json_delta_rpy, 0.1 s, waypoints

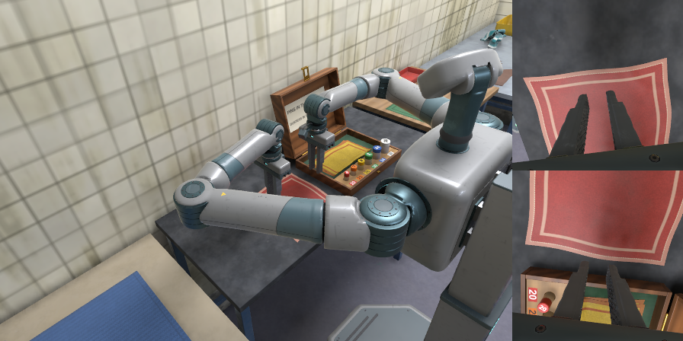R 514 -68 102, 0 -1 -100, 100 -2 0, 26. L 517 148 102, 0 -1 -100, 100 -2 0, 26. Base. Camera -178 769 933, 62 -49 -61, -67 -74 -8

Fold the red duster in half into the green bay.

{"right": {"position": {"x": 0.4, "y": 19.2, "z": 1.2}, "rotation": {"roll": 0.3, "pitch": -0.1, "yaw": 0.0}}, "left": {"position": {"x": 0.0, "y": 18.2, "z": 1.3}, "rotation": {"roll": 0.4, "pitch": 0.1, "yaw": 0.0}}, "base": {"forward": 0.1, "left": 0.1, "turn_left": 0.0}}
